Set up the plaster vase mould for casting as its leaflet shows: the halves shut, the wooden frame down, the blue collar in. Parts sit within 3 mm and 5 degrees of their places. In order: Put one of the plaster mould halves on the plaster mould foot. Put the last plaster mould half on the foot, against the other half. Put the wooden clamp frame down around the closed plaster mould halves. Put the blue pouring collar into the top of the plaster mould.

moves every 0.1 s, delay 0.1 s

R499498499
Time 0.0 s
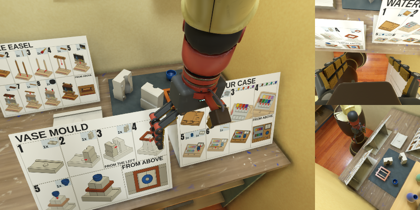C548 R522597315500600499594501535132e495459241

B501497500
B503488500
R501499499 B505476500
B507465500
B510456500
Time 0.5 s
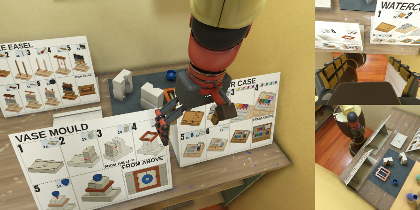C548 R527597319500600499594500535132e500460244

B512448500
B513441500
B513437500
B514436500
B514437499
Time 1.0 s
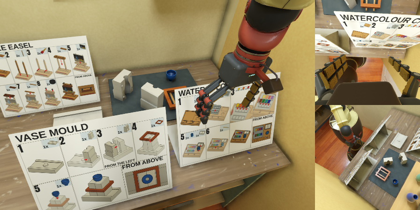C548 R557597338500600499594501535132e530459263

B513440499
B511446500
B510454500
B508463500
B506474500
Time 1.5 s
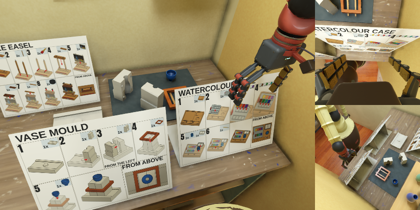C548 R579597352499600499594501535132e550459276

B503486500
hold
hold
hold
hold
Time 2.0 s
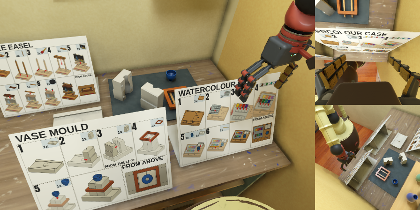C548 R583597354500600499594500535132e556459280

hold
R496489501500501500492
R487478504500502500500
R473475510500506500500
R462481517500510500500
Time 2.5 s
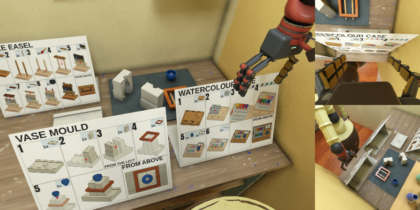C548 R580592356500600499595500532132e555458278

R456489521500512500500
R455494523500513501500
R454498523501514501500
R454501523501514501500
R453503522501514501500
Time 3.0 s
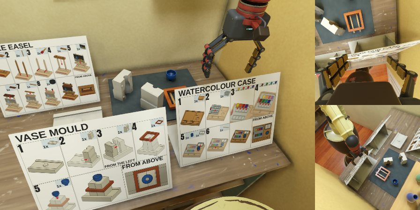C548 R556588368501600499600499508124e548458282

R453503522501514501500
R453504522500514502500
R454505522500513502500
R455508522501513501500
R455510522501514501500
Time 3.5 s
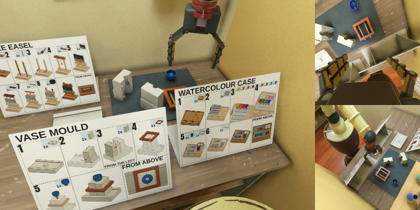C548 R531591380501600499598499482124e540463292

R456514522501514501500
R457519521501514501500
R461526519501514501500
R466532517501514501500
R474538513501513501500
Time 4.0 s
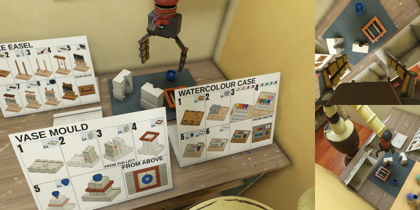C548 R506604392501600499589499454124e527474308

R483542509501512501500
R492541504502509501500
R498536501502506501500
R501527499
R502519499
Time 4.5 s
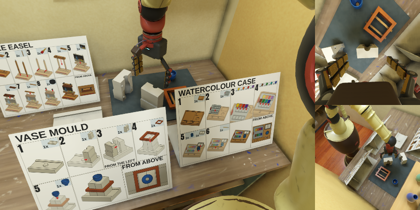C548 R500623395501600500581499441124e522483317

R502510499
hold
hold
hold
hold
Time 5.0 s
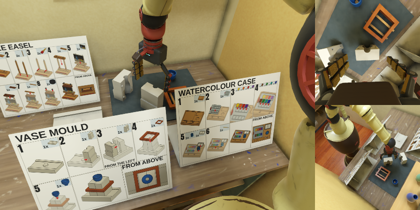C548 R501627395500600500581500442124e522486319

hold
R502498499
R502497499
hold
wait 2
R501510499
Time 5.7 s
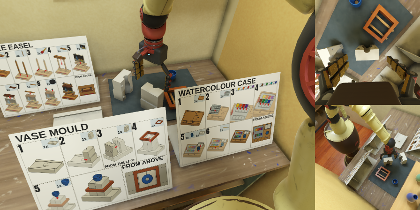C548 R501626395500600500581500442124e522486319

R500522499
R500529499
R500527500500500501500
R501522498
R502515498
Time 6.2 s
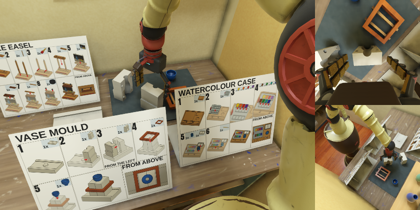C548 R501638395500600500581500442124e521493324

R501506499
hold
hold
hold
R501499499500500500460
R501499499500500500460
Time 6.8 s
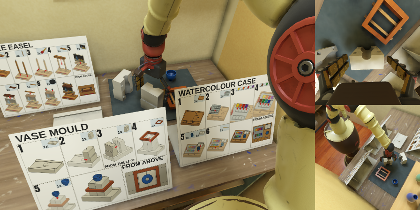C548 R501642394500600500581500442124e520495325

R501498499500500500460
hold
R501498499500500500460
R501498499500500500463
hold
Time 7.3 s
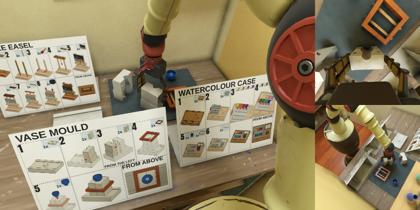C548 R501642394500600500581500442103e521495325

hold
R501499499
hold
hold
hold
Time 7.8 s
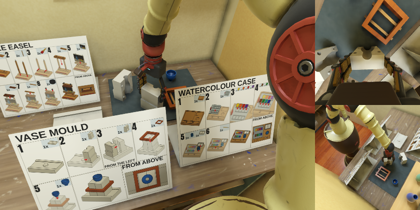C548 R501642394500600500581500442090e521495325

R501492499
R501480499
R496469498501497500500
R488465495501491500500
R484472493500486500500
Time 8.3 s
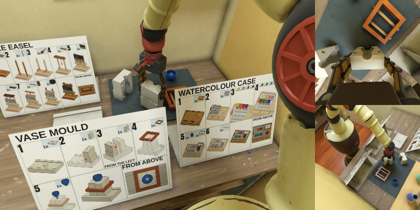C548 R500636394500600500582500443089e521491322

R483481494500483500500
R485489494500482500500
R486491495500482500500
R486491494500482500500
R486492493501482500500
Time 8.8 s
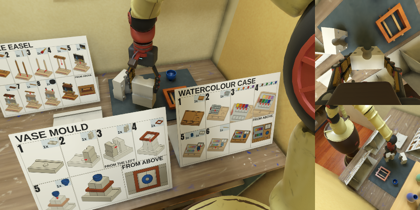C548 R492628391500600500596500471089e517486317

R485492493501482501500
R485494493500482501500
R485494495500482500500
R485495494501482500500
R486494494501482500500
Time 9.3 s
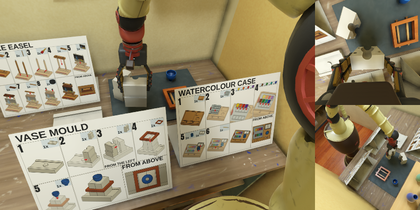C548 R483626388500600501600500505089e514485315

R486494493500482500500
R485494494500482500500
R485496494501483500500
R486496493501482500500
R486496493500482500500
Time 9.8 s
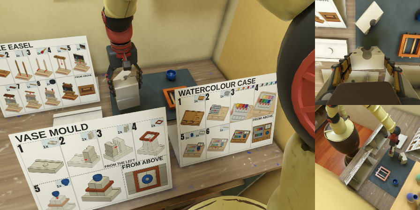C548 R474625384499600502592500538089e510484312

R486496494500482500500
R485496494501482500500
R485496493501482500500
R485496493501482500500
R485497494500482500500
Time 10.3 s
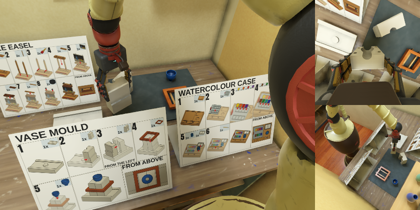C548 R466624381499600503574499568089e506484310

R486497494500482500500
R486497494501482500500
R485497493501482499500
R485497493501482499500
R485497493501482500500
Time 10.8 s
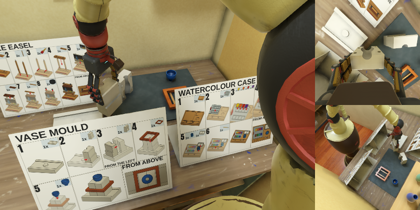C548 R457624378499600503546498589089e501485308

R486497494501482500500
R486497494500482500500
R485498494500482500500
R485498493501482499500
R486498493501482499500
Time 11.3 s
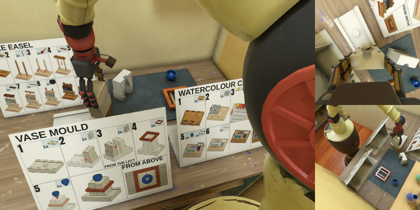C548 R449625375499600504513497599089e497486307

R486498493501482500500
R484500493501483500500
R481502492501484500500
R481505492500488500500
R486508494500494500500
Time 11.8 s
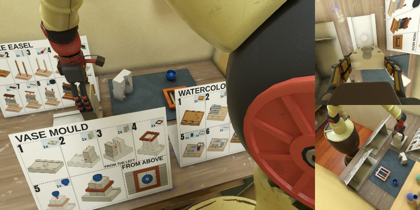C548 R438627370499600505478495597089e490489305

R492506496
R498501498
hold
hold
hold
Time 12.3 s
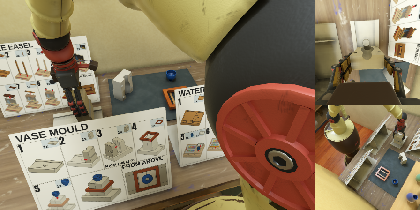C548 R435630369499600505475495597089e489491305

R501497499
R501499499500499500500
R501501499
R501502498
R502502498
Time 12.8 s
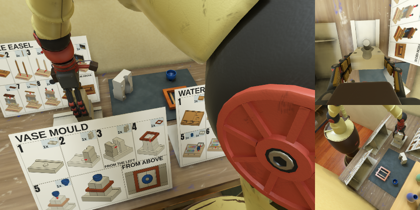C548 R435631369499600505474495596089e488491306

R502502498
R501502499
R500502499
R500500496500500499500
R500499495
